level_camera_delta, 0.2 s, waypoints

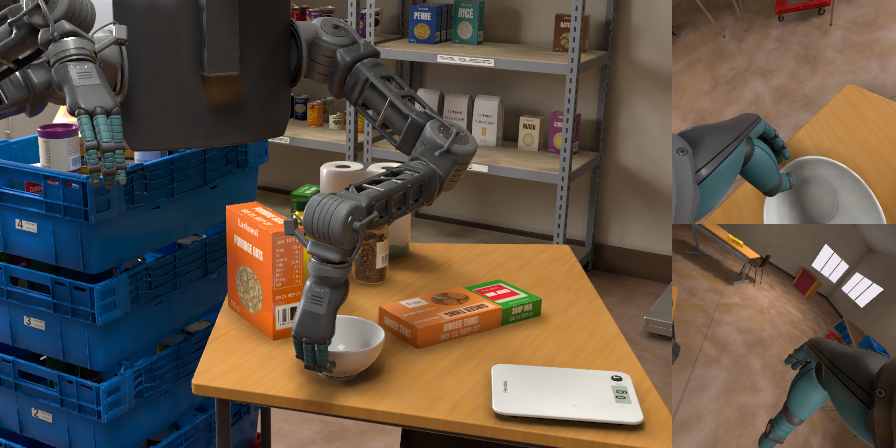R -306 323 1288, 0 100 0, 49 0 -87, 96, tips 15 -12 123, 21 106 124, 4 106 125, -13 107 122. L -16 646 1427, 19 83 52, 40 -55 73, 21, tips 15 -30 123, 21 -65 125, 4 -67 125, -12 -68 122. Base. Camera 717, 0 30 96, 100 -1 0

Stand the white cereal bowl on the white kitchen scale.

R500500500 L503522505500500500504t500503501i500498500m500500500r500500500 B500500500
